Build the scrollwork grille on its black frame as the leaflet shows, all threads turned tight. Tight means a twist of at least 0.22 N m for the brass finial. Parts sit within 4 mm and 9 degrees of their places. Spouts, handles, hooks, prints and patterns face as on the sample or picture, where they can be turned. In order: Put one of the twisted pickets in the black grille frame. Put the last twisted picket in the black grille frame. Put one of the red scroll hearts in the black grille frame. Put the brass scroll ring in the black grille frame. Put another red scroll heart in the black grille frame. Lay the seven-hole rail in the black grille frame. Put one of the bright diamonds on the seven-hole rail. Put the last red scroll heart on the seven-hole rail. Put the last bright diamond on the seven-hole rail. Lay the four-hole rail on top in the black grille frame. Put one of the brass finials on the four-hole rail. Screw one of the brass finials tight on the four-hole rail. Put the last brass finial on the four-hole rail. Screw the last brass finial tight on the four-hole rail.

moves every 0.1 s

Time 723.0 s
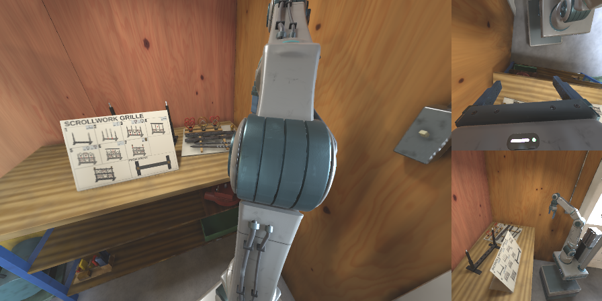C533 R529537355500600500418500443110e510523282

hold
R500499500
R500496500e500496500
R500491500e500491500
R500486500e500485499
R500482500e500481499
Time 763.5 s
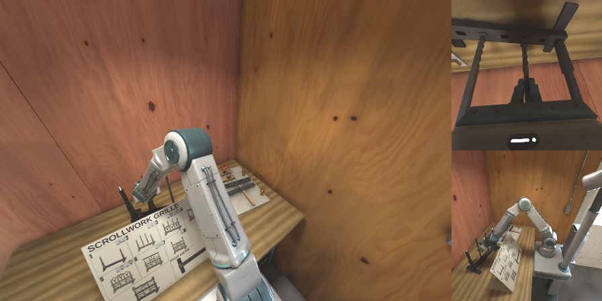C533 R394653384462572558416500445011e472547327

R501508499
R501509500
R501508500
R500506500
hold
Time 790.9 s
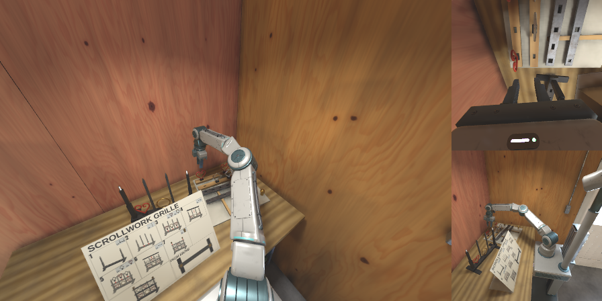C533 R455648438489599503548508413031e512585363

R498545535
R498539527
R498528518
R498515509501500500500
R499506504
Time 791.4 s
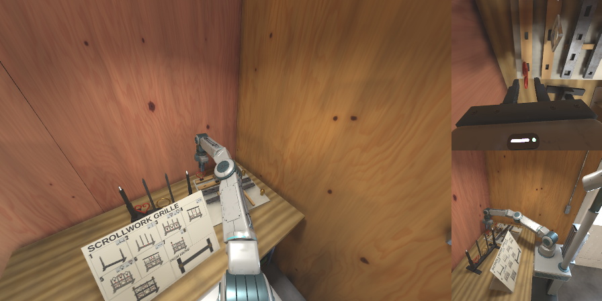C533 R455662448490599502549507413031e499602367

hold
hold
R499500499
hold
hold
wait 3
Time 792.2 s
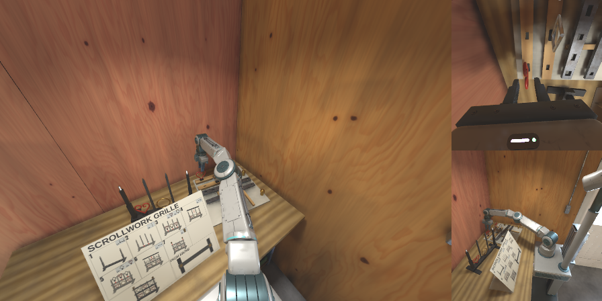C533 R455663448490599503549507413031e498602367

R500504500
R499509500
R499515499
R498517499
R498516499
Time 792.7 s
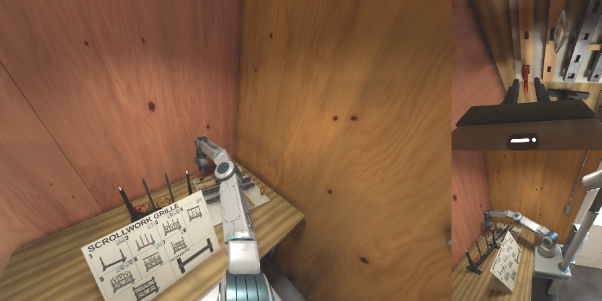C533 R454667448490599503549507413031e499604367

R498513500e499510502
R499507500e500507502
hold
hold
R500499500500501500469
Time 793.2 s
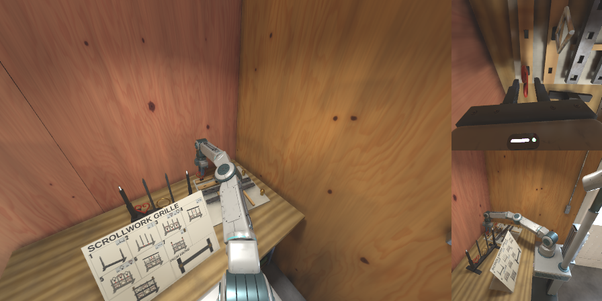C533 R454671448490599503549507413031e499607368

hold
hold
hold
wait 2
R501493499
R502485498
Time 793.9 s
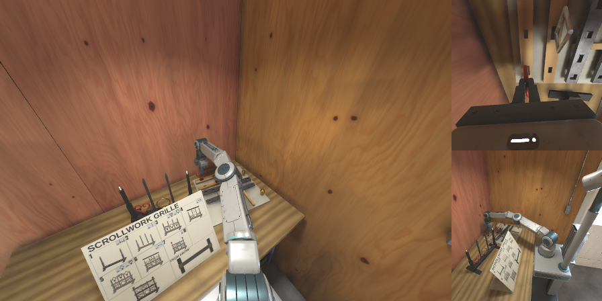C533 R454670448490599503549507413007e499606368

R507471492
R512463484
R516455473500501500500
R517455465e548455485
R516454460500501501500
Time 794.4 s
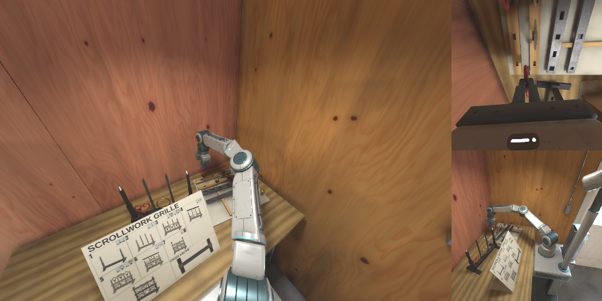C533 R460651437490599504548508412007e515589364

R514455459500501501500
R511456458500502501500
R507456457500502500500
R503457456500502500500e522463471
R499458455500502501500
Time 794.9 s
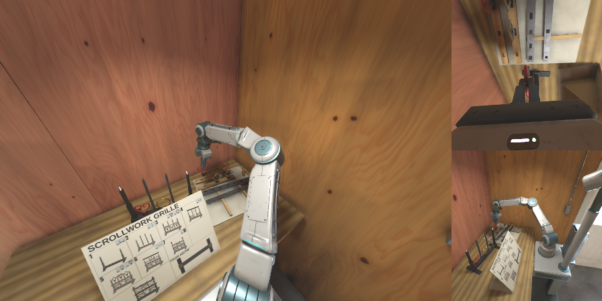C533 R464629416490599505545509411007e530567351

R493462453500502501500
R487466452500502501500
R477478451500503500500
R469492453501503501500e493478482
R464512460501503501500e489488493
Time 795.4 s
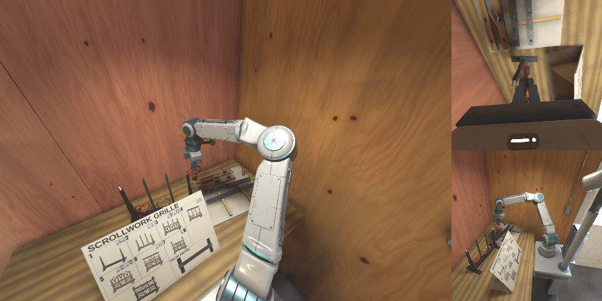C533 R454619392489599508541512409007e532552337

R465529468501503501500e485497502
R469543478500503501500e482505510
R474551484501502501500e482510515
R479555490501502501500e482514519
R484556493e482516520
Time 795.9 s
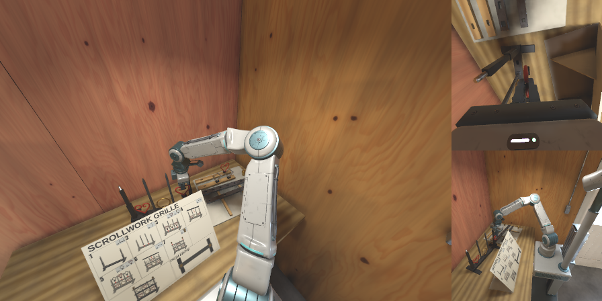C533 R441642383488599510537513408007e524554342

R487555498500502500500e483519520
R491550501e484520519
R494537505e488518515
R496523506e493512510
R498509505e497507505
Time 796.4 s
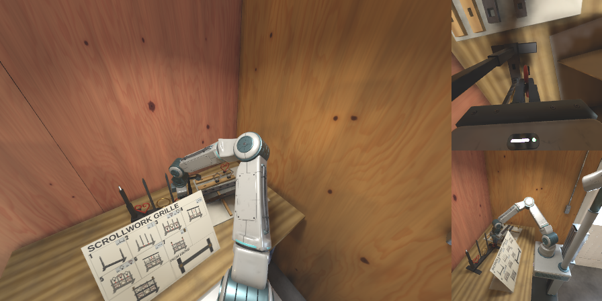C533 R437662385488599510535513407007e517563351

R499502502
R500499501
hold
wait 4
R498500505501500501500
R496501511
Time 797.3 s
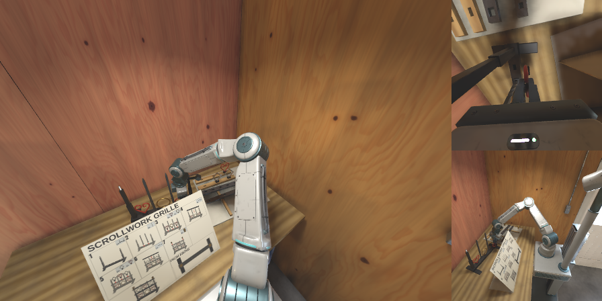C533 R436662386488599510535514407007e517564351

R495503517502500500500
R494504519502500500500
R494503518
R495502514502500501500
R497503508
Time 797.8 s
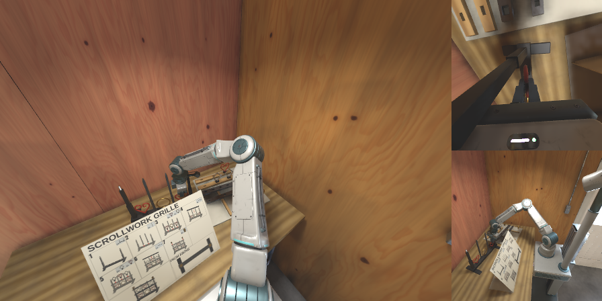C533 R434664394487598513535516408007e514568354

R499503502
R500504500
R500505500
R500506500
R500506500
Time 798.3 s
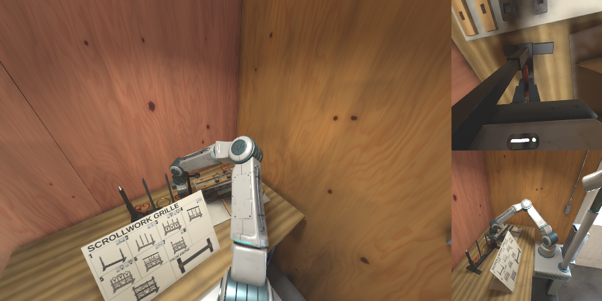C533 R433666395487598514535517408007e513569355

R500506500
R500506500
hold
hold
hold
R500501500500501500527
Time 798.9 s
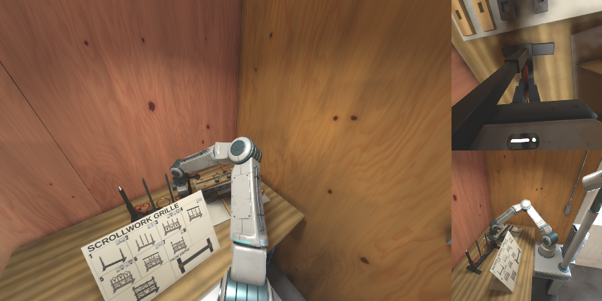C533 R433668395487598513535517408007e512570356

hold
hold
R500500500500500500500
R501496500e504501501
R502490499
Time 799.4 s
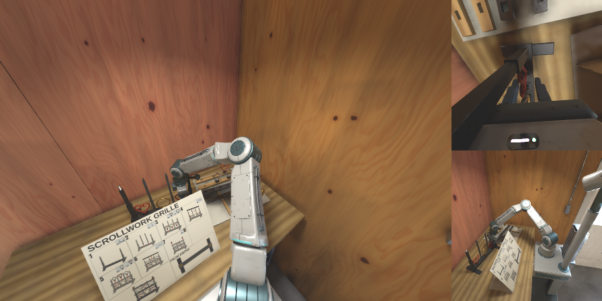C533 R433668395487598513535517408034e513570356

R504482493
R508476482
R511468474499500499500
R513458473498500498500
R519454481497499498500e521475476
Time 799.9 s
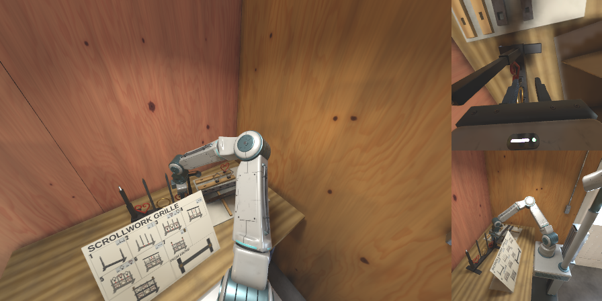C533 R437655386488599513535516408034e518560348

R530457493497499497500e528481478
R543470506496499497500e532490484
R551486516496499497500e532498490
R553502522497499497500e531508496
R552513527498500497500e528514501
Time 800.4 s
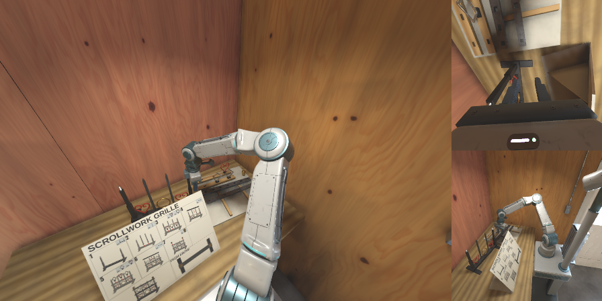C533 R458643389493599507537509408034e533556341

R549519529498500498513
R545523531498500498500
R542526533498500498513
R540528535499499498500e514527514
R538529537499499498500e512530516
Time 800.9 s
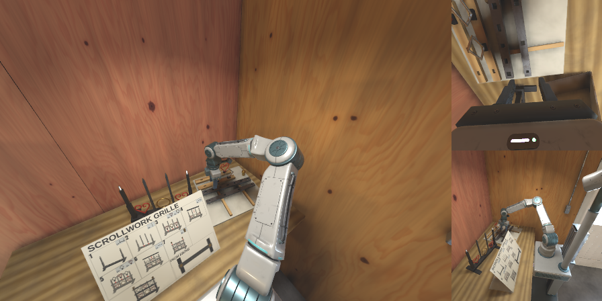C533 R481654405496600503538505408049e543566345

R535530538499500498500e508532517
R531531539
R528533540499500498500
R525534540
R521534538499500499500
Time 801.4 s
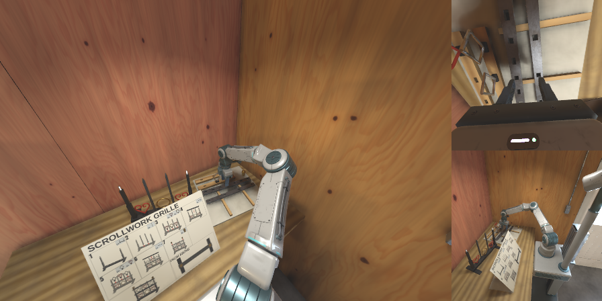C533 R497670424499600500538501408049e543583354

R515530530500500499500
R509522520
R504513510
R501505504
hold
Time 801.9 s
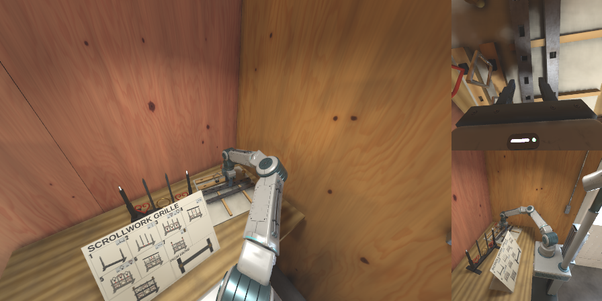C533 R502680433500600500538500408049e540593359

hold
hold
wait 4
R500503500
R500507500e500507503
R500513501499500499500e499511503
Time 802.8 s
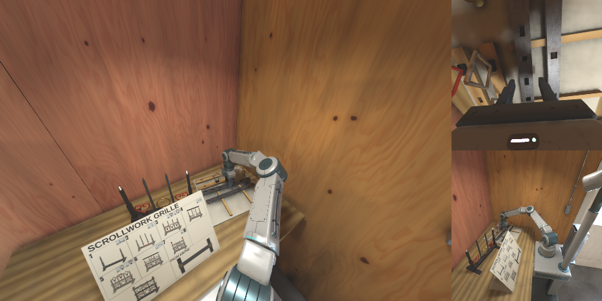C533 R501682433500600500538500408049e540594359

R500515501
R499515500
R500511500
R500506500
hold
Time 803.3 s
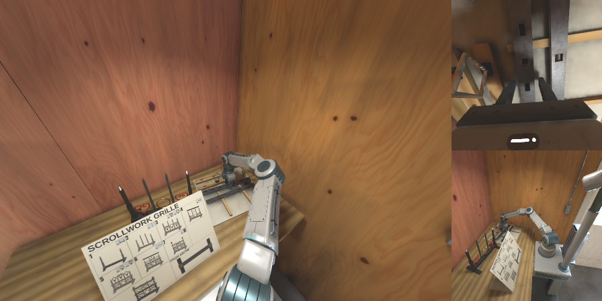C533 R501687433500600500538499408049e539598361

hold
R500500500500500500460
R500500500500500500460
R500500500500500500460
R500499500500500500490
R500499500500500500490
R500499500500500500490
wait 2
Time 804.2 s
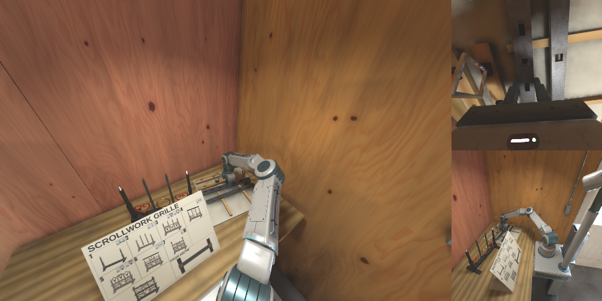C533 R501687433501600499538499408031e540598361

hold
R500493500
R500486498
R500475492
R499465482
R498457470e518464481
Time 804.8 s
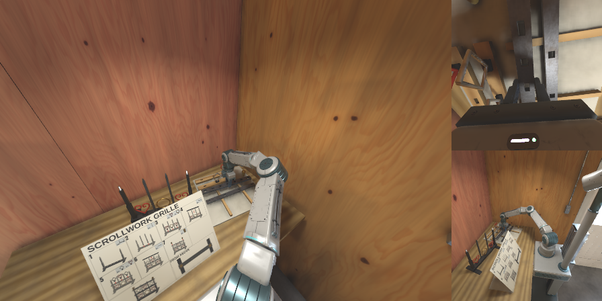C533 R501681430501600499538499408031e541592358

R495457460500501501500e519461477
R490459456
R486461456
R480461458
R476462461
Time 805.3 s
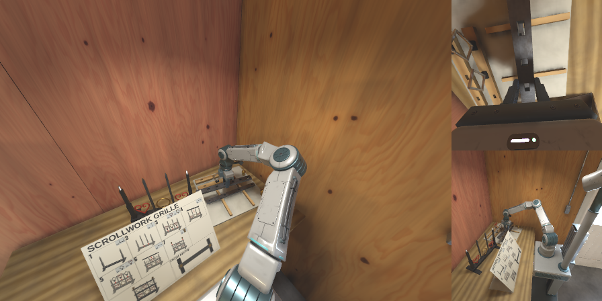C533 R496662410500600500537500407031e548572346

R471462465e494471483
R466462468499500501500
R462462472
R459463475500501501500
R456464479
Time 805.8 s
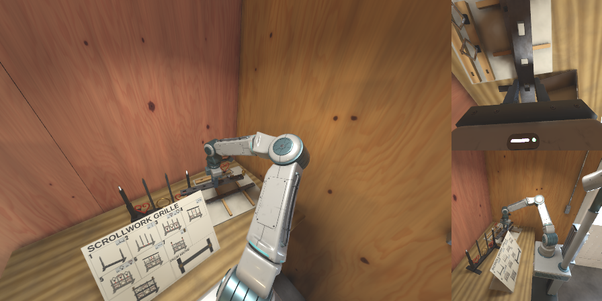C533 R479645395499600499536500407031e541559339

R455465482e476486499
R454466486e474491503
R453468488e472492503
R452469488
R451469489500500501500
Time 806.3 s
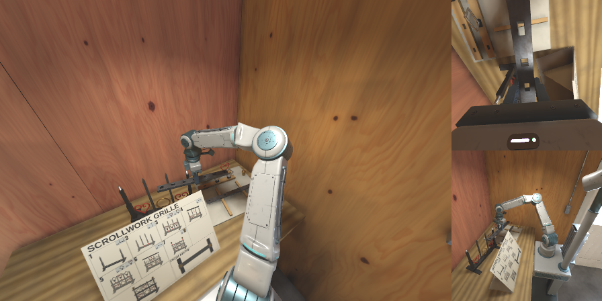C533 R456630388499600500536500407031e528553339

R451470490
R451472491
R453476490
R457480491500500501500e469504507
R470489493e478506507
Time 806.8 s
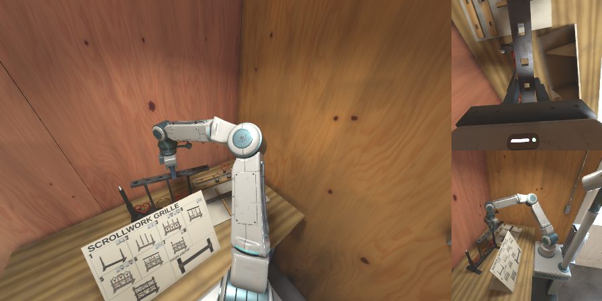C533 R432619383499600500535500406031e511552342

R482498496e487505505
R494501498
hold
hold
hold
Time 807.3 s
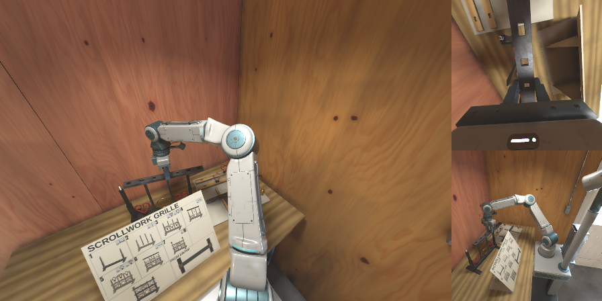C533 R427619382498600499535500406031e507553343

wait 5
R501496499
hold
hold
hold
R495497501
R489497503
R479498506
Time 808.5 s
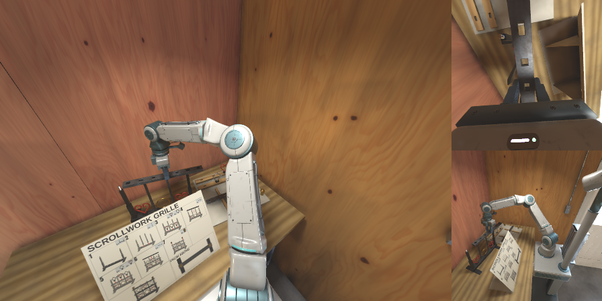C533 R425619382498600499535500406031e505554344

R472499508501500500500
R469499509501500499500
R470499509
R476498507501499500500
R484499505
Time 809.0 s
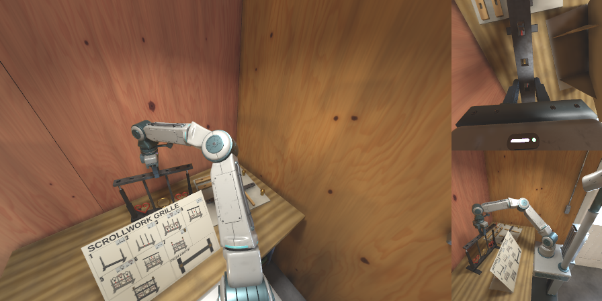C533 R412620387500600500536501407031e491560347

R493500502
R498502500
R501505500
R501507499
R501509499
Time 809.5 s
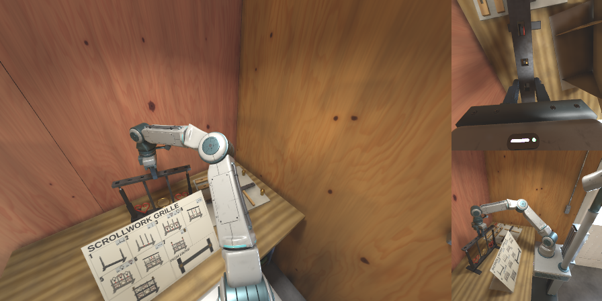C533 R410624388499600501536501407031e489562348

R501509499
R501510499e501506506
R500509499e501506505
R500509499
R501507500
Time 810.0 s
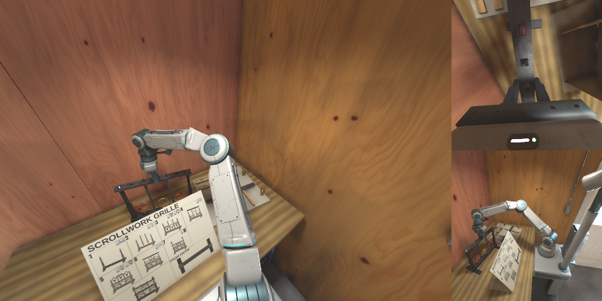C533 R409630388499600501536501407031e490565350

R501506499
R501505499
R501503499
hold
hold
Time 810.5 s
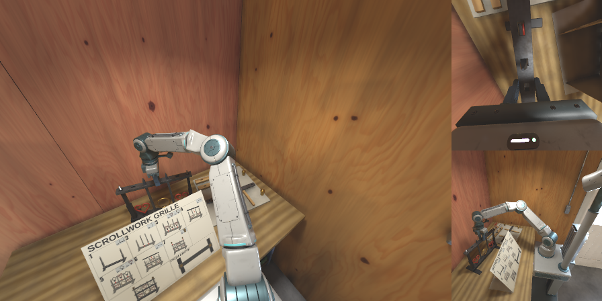C533 R410634388499600501536501407031e490566351

hold
R501500499
R501506499
R501516499
R501522499
R501526499
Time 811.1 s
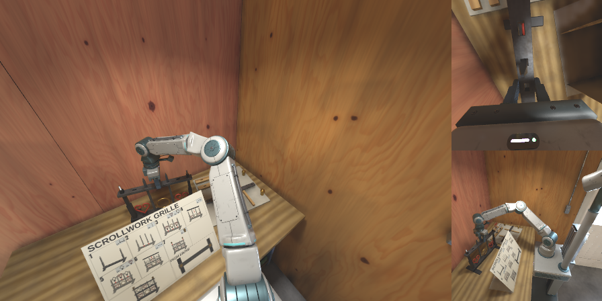C533 R410641388499600501536501407031e490568352

R501525499
R501525499e499513508
R501524499
R501519499
R501512499
